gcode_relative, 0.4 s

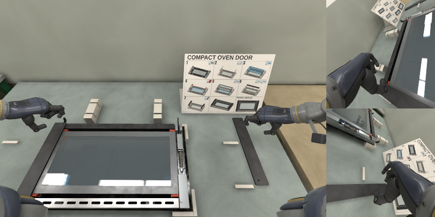R 415 -380 936, 6 5 -100, 49 87 7, 39, tips 15 10 114, 15 84 116, 6 44 74, -10 40 66, -21 39 60. L 406 407 998, 9 -6 -99, -70 71 -10, 26, tips 16 -18 106, 16 -76 108, 6 -44 74, -10 -40 66, -21 -39 60. Base. Head 0 51. Camera 108 0 1453, 62 0 -78, 0 -100 0

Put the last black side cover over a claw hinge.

T1 G91 G1 X-18.6 Y-3.9 Z-36.1 A-1.5 B1.9 C16.7 S38.8
T2 G91 G1 X50.4 Y-28.8 Z24.6 A-2.6 B-1.0 C21.8 S26.4
